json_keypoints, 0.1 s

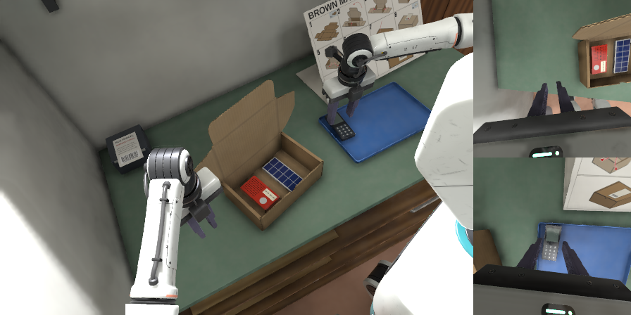R 500 -276 52, 9 -4 -100, -37 -93 1, 53. L 480 254 147, 0 0 -100, -3 -100 0, 23. Base. Camera 146 326 833, 50 -30 -81, -67 -72 -15
{"right": {"points": [488.9, -271.3, 171.9, 513.2, -242.3, 52.3, 485.9, -310.2, 52.7]}, "left": {"points": [480.5, 254.4, 267.5, 479.7, 232.2, 147.5, 481.1, 275.6, 147.4]}, "base": [0.0, 0.0, 0.000]}

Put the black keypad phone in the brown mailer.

{"right": {"points": [489.1, -272.1, 153.9, 513.8, -243.1, 34.3, 486.5, -311.0, 34.7]}, "left": {"points": [480.4, 254.6, 267.8, 479.7, 232.4, 147.9, 481.1, 275.8, 147.7]}}
